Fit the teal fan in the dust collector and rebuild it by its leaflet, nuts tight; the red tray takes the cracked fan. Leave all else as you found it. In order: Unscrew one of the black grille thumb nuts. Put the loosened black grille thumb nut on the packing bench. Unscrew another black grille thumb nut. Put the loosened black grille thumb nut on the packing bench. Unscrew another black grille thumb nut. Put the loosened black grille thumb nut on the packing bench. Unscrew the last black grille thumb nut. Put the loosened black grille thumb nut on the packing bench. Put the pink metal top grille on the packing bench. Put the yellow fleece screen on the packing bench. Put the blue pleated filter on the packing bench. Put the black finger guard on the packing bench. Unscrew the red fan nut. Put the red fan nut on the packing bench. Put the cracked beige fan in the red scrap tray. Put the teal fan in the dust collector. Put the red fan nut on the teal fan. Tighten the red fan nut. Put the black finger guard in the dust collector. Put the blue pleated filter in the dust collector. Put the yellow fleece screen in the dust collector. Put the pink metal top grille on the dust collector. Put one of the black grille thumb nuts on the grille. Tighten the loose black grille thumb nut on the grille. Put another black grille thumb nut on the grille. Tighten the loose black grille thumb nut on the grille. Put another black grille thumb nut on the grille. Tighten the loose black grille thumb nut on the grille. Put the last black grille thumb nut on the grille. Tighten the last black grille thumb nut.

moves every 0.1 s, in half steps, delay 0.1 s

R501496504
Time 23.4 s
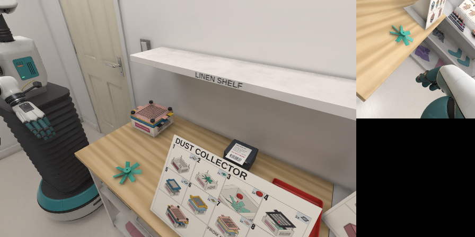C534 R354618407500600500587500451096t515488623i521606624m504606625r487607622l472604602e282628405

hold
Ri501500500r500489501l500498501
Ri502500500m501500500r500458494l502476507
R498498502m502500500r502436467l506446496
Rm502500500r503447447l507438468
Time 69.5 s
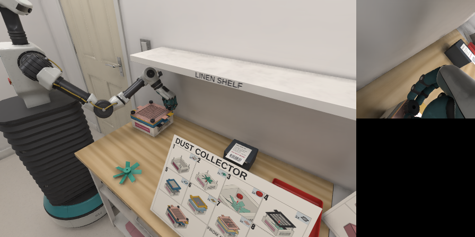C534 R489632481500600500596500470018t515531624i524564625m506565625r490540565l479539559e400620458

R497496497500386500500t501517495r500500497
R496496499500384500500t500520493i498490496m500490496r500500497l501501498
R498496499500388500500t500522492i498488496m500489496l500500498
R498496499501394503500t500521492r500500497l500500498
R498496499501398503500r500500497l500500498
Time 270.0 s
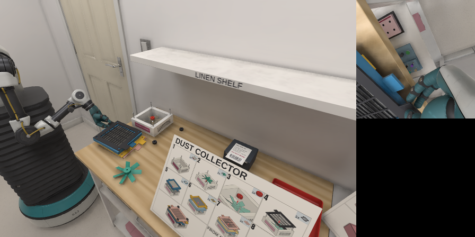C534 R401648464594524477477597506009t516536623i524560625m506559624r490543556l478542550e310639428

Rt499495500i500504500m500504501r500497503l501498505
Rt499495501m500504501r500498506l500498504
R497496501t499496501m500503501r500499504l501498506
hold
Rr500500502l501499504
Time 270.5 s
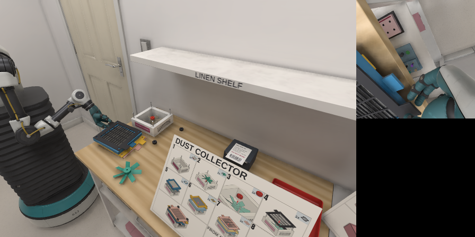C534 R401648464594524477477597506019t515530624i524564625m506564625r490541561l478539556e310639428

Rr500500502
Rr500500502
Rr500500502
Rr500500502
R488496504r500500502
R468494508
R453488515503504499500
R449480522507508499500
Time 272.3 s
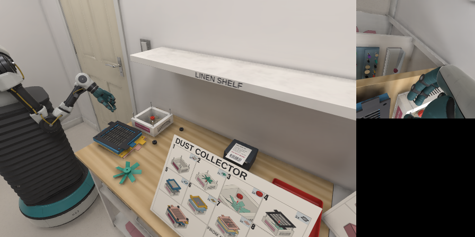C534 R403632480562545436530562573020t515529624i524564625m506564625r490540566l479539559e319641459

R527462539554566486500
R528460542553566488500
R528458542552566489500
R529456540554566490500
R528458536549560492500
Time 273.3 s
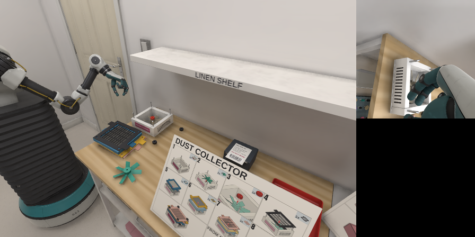C534 R414617498510589455595505531020t515529624i524564625m506564625r490540566l479539559e340627481

hold
B499498502
B495491506
R498496499 B490481512
B486472519
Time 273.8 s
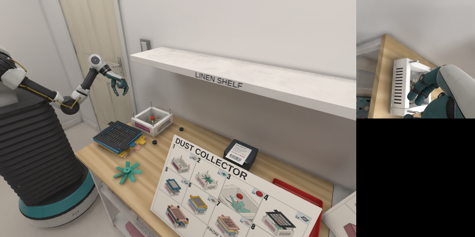C534 R414617498511589455595505532020t515529624i524564625m506564625r490540566l479539559e340627480

B483466523
B482462525
B482462525
B484466523
B486472519
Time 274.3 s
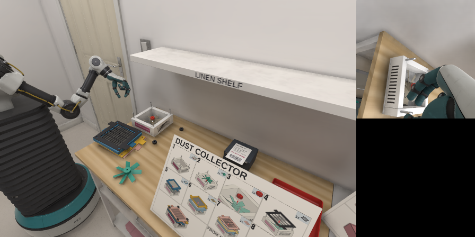C534 R419617491514589456592505539020t515529624i524564625m506564625r490540566l479539559e346627468

B490481514
B495490507
B496494504
B492490507
B485482514
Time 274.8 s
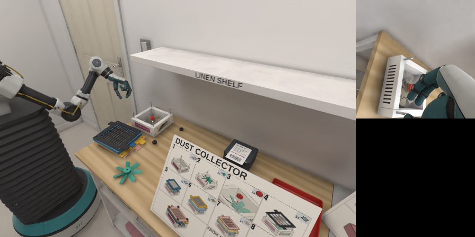C534 R421617489516589457590505543020t515529624i524564625m506564625r490540566l479539559e349627463

B479474520
B475469523
B473467525
B473467525
R497496505 B476471522
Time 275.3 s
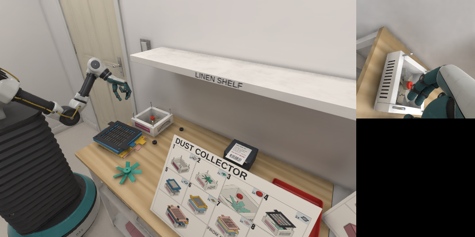C534 R422617482519589458587504550020t515529624i524564625m506564625r490540566l479539559e353627450

B481477517
B487484512
hold
B495495504
B490491507
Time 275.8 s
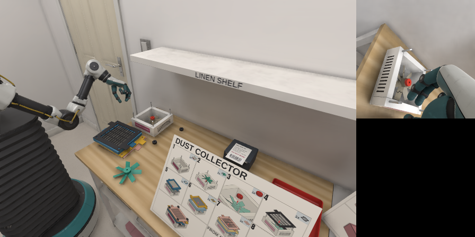C534 R423617477522589459584504554020t515529624i524564625m506564625r490540566l479539559e355627443

B481484513
B474477518
B469472522
B467470523
B467470523
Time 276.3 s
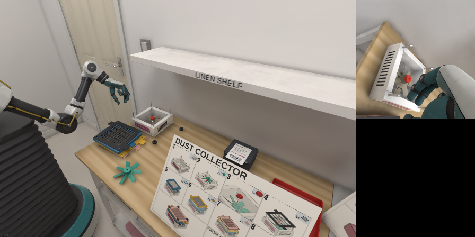C534 R423617471524589460581504559020t515529624i524564625m506564625r490540566l479539559e358627432

B469472522
B473477519
B480483514
B488489508
B495495504
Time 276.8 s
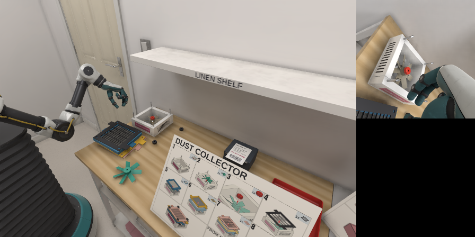C534 R423617462527589462576504564020t515529624i524564625m506564625r490540566l479539559e360627419

B495494504
B490487508
B484478513
B479471518
B476466521
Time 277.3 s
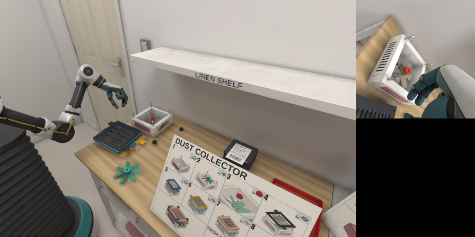C534 R424617460528588462575505566020t515529624i524564625m506564625r490540566l479539559e363627414

B474464522
B474464522
B476467521
B479471518
B484478514
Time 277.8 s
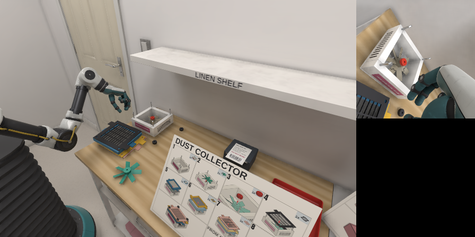C534 R430617450530589465569505572020t515529624i524564625m506564625r490540566l479539559e372627401

B490486509
B495493504
B496494503
B494488508
B489478514
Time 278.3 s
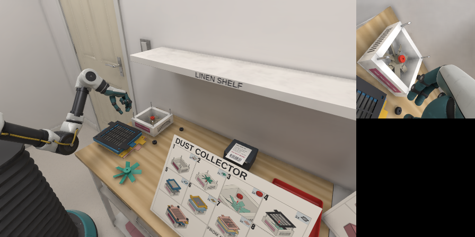C534 R432617448532589466567505574020t515529624i524564625m506564625r490540566l479539559e376627396

B485470518
B482465521
B481462523
B481461523
B482463522
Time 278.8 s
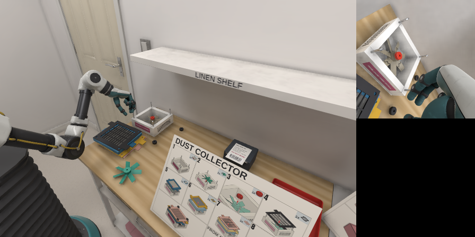C534 R439617443534589468562504578020t515529624i524564625m506564625r490540566l479539559e387627388

B484468519
B488476515
B492484510
B496492505
B498493504
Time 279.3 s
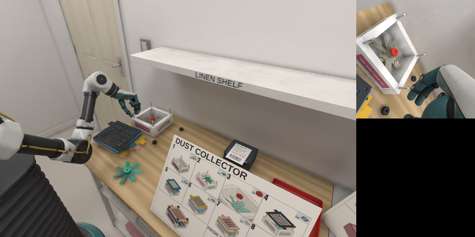C534 R446617441535589471557505582020t515529624i524564625m506564625r490540566l479539559e396627383

B496487507
B493476513
B490467517
B489461520
B488458522
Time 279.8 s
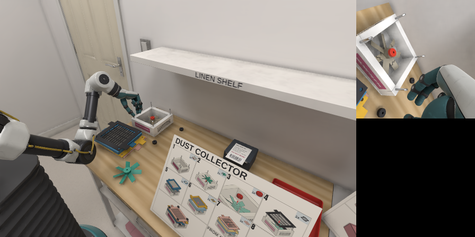C534 R450617441537589472554504584020t515529624i524564625m506564625r490540566l479539559e404627380

B488457524
B488460522
B490466519
B492474514
B495483509
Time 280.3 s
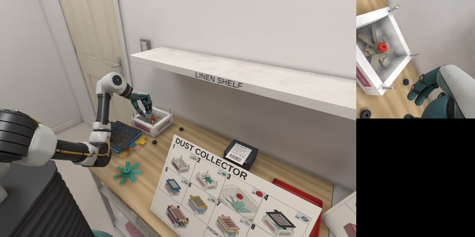C534 R462617441539589475547505588020t515529624i524564625m506564625r490540566l479539559e419627377

hold
hold
hold
hold
hold
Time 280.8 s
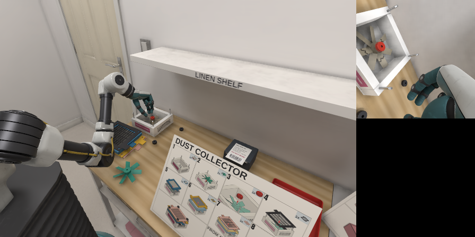C534 R463617441539589475546505589020t515529624i524564625m506564625r490540566l479539559e422627377

hold
hold
hold
R496496502502504499500t500499500i500502500m500502500
R498502522508522503500t500498500
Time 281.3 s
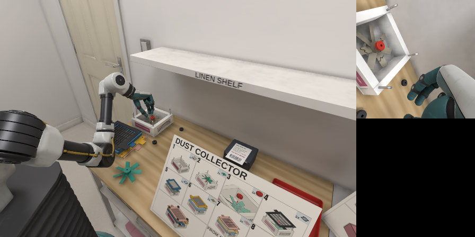C534 R464617441539589475546505589020t515529624i524564625m506564625r490540566l479539559e423627377

R498508546516542508500t500496500i500504500m500504500
R497514566524558512500
R496514573529566512500t500495500i500504500m500505500
R497514575531570513500t500497500m500503500
R495514571531568511500t500496500i500504500m500504500
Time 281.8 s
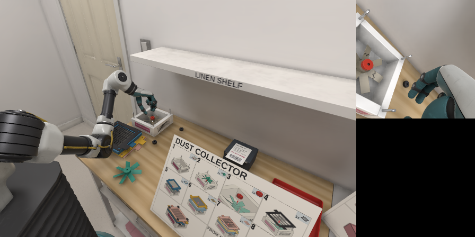C534 R463620454523595477576498565029t515525624i524569625m507569625r490540566l479539559e420620385

R496514562526560511500
R496510554524552510500t500497500i500503500m500502500
R497508545521544509500
R496506536518538506500m500501500
R495508530515532505500t500499500
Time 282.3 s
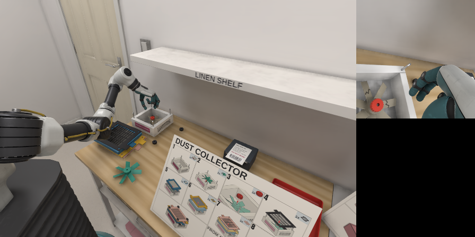C534 R462625470505600491598497519037t515521624i524573625m507573625r490540566l479539559e418606396

R496510526513528505500
R497522519508518503500
R499534509505508502500
R498542501
R498536496
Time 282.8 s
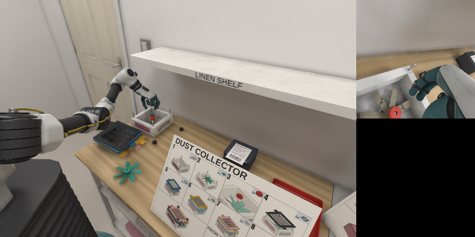C534 R461630477500600500600500498039t515520624i524574625m507574625r490540566l479539559e417599400

R497520499
hold
hold
hold
R498496496
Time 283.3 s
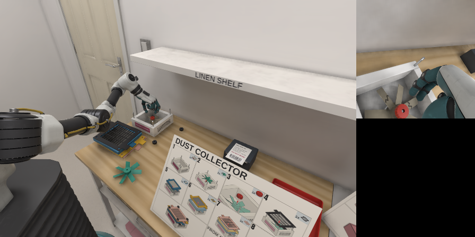C534 R461636477500600500600500498039t515520624i524574625m507574625r490540566l479539559e417601399

R500508496
R501530493
R501544493t500504500i499499500m500499500
R500542496t501513498i499495500m500495499r500500498l500501499
R499528498t501506499i500498500m500497499r500499500l500501500
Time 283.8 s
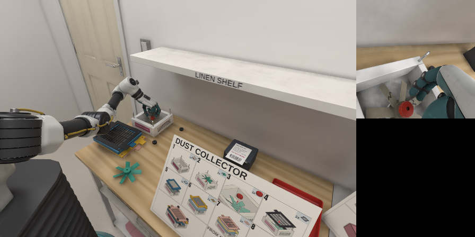C534 R462643476500600500600500499037t515521624i524573625m507573625r490540566l479539559e417603398

R499512498t500498500m500500501r500500501l500500501
R498500496m500502501
hold
Rt500503500i500499500m500498499
Rt501513497i499494499m499494498r500500498l500501498
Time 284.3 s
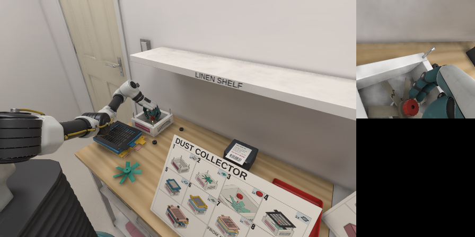C534 R462646476500600500600500498034t515522624i524571625m507572625r490540566l479539560e417604398

Rt500505499i500498500m500497499r500500499l500500499
Rt501516496i499492499m500492498r500500498l500500498
Rt500502500i500499500m500499500r500500501l501500501
Rt502517495i499492498m500493498r500500499l501500499
Rt502520493i499491497m499492497r500500497l501501497
R499496498t502517495i499492498m500493498r500500497l501500497
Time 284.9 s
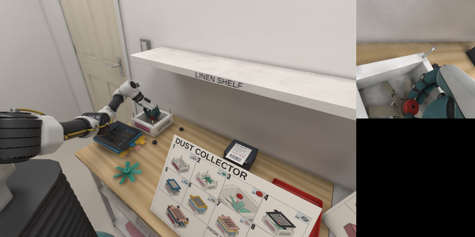C534 R462646476500600500600500499020t515531623i523566625m506566624r490540565l479539559e417604398

Rt504528488i498486496m499487495r500500497
Rt505532485i498484495m500486494r500500497l500500498
Rt505533485m499485494l500500498
Rt505534483i498483494r500500497l500500498
Rr500501497l500501498
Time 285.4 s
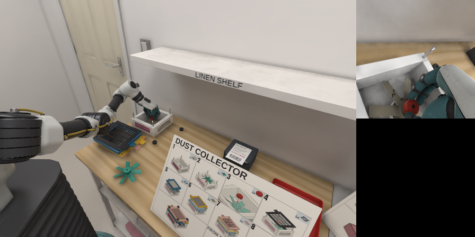C534 R462646476500600500600500499017t515532623i524565624m506564624r490540560l479540555e417603398

Rt505534483m500485493l500501498
hold
Rr499501499l500501498
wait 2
R499496498500470500500r500501499
R500496496500440500500
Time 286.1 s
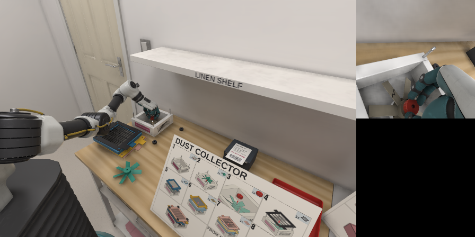C534 R462646476500600500600500499017t515533623i524564624m505564624r490542557l478541551e417603398

R500496496500420500500
R500496496500406500500
R501496497500392500500
R501496497500386500500
R501496497500384500500
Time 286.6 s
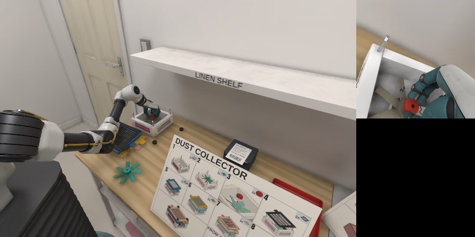C534 R462646476500600499577501564016t517533623i524565625m505564623r490542556l478541551e423619385

R499496498501386502500
R499496498501386502500
R499496498501388502500t501534484r500501499
R499496498501394502500
R499496498501408502500
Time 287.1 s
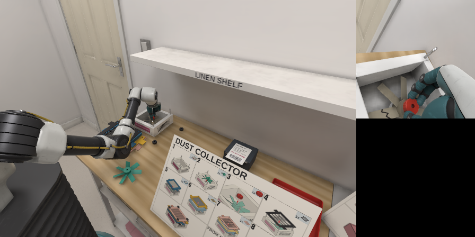C534 R463646476501600499488501599016t517533623i524565625m505564624r490543556l478541551e441617380

R499496498501422502500
R499496498501430502500
R497496497501448502500
R497496497500474500500t501532485m500486494
R497496497500492500500t500516494i499492497m500493497
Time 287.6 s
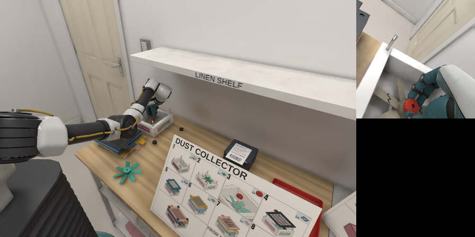C534 R463646476500600500429500571016t516533623i524565625m505564624r490543556l478541551e446600391

Rt501500500i500501500m500501500
Rt500498500i500503500m500502500
Rt500496500i500504500m500504500
hold
hold
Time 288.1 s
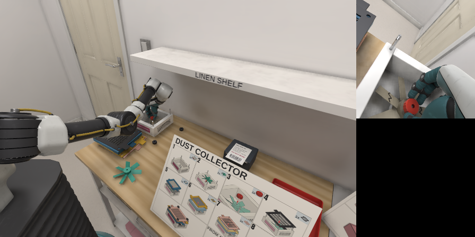C534 R463646476500600500427500568022t516530623i524568625m505566624r490543556l478541551e446599392

Rt500496500i500499500m500500501r500499502l500499501
Rt499496501i500499501m501500501r500496503l500498505
Rt499496501i500500501m501501501r500499505
Rr500499504
Rr500500507
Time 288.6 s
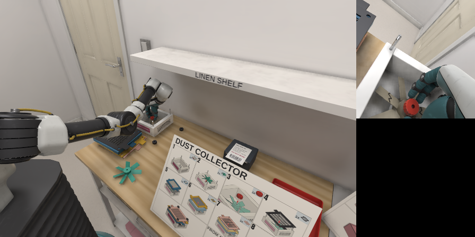C534 R463646476500600500427500568029t515524624i524569625m506569625r490541560l478539555e446599392

Rr500499505l501500502
Rr500500504
hold
R498494494l500500502
hold
Rl500500502
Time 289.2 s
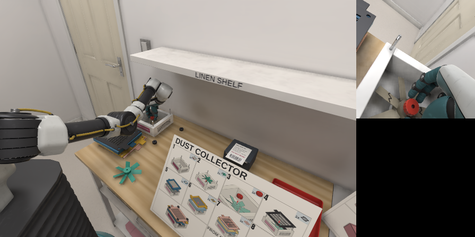C534 R463646476500600500427500568030t515524624i524569625m506569625r490540566l479539557e446599392

hold
hold
R497496499500526500500
R496496500502552499500
R494498496502564499500
R495496498502574499500
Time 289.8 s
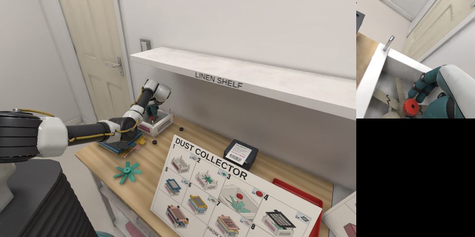C534 R463646476500600500440500580030t515524624i524569625m506569625r490541566l479539559e446606387

R495498498500588500500
R493498499500600500500
R494498500500608500500
R496496500500612500500
R496496500499614498500
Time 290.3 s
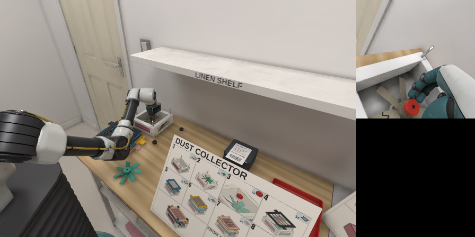C534 R462646476499600500515500599030t515524624i524569625m506569625r490541566l479539559e437620379

R496496500499614498500
R494498500499612498500
R496496500498606496500t500504500i500495500m500496500
R498496501498596496500
R498494501499586498500t500504500i500494500m500496500
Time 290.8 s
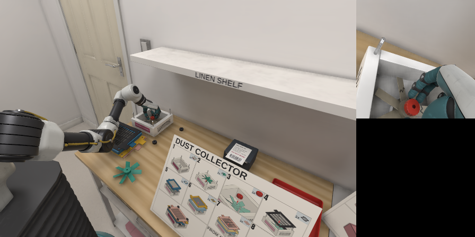C534 R462646476499600501591500541029t515524624i524569626m506569625r490541566l479539559e420616389

R497494497499560498500t500504500i500496500m500501500
R497494497497528499500i500499500m500501500
R496496495498486501500t500499500i499498499m500499499
R498496494500450500500t500506498i499494498m500494498r500500499l500500499
R500498494500428500500t501516495i498489497m500490497r500500497l500500497
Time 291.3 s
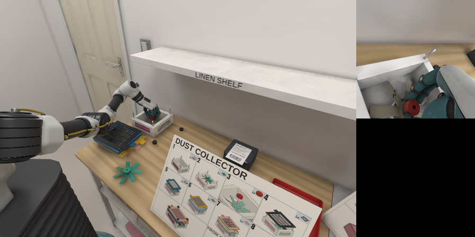C534 R462646477500600500600500504022t515530624i524565626m506568625r490541566l479539559e417605397

R498496496500410500500t502523492i498485496m499488496l501500497
R498496496500396500500i497486495r500500497
R498496496500388500500t502522492i497485495m499489496r500500497l501501498
R498496496500386500500t501522492l501501498
R499496498500386500500r500500497l500500498
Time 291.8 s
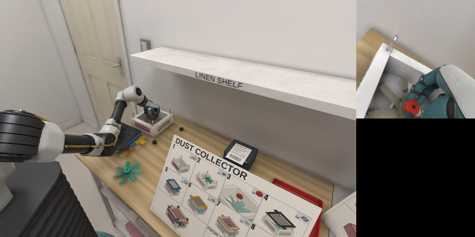C534 R462646476500600500566500575017t516531624i524563626m505564624r490540562l479539556e425620383

R499496498501386502500r500500497l500500498
R501496497501388502500
R501496497501394502500r500501497l500501498
R499496498501406502500
R499496498501420502500
